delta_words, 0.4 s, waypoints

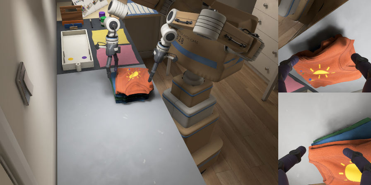R -110 682 961, 0 97 -25, 26 24 93, 73, tips 0 -45 146, 0 44 146. L 94 687 972, -23 97 6, -27 0 -96, 104, tips 0 61 146, 0 -60 147. Base. Camera 1584, 2 65 76, 100 -4 0

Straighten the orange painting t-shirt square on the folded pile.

R right 31 up 1 away 43 tipaway 6 cw 27 tipright 2 close 1t500500500i500500500 L left 37 up 2 near 21 tipaway 1 cw 25 tipleft 1 open 1t500500500i500500500 B500500500
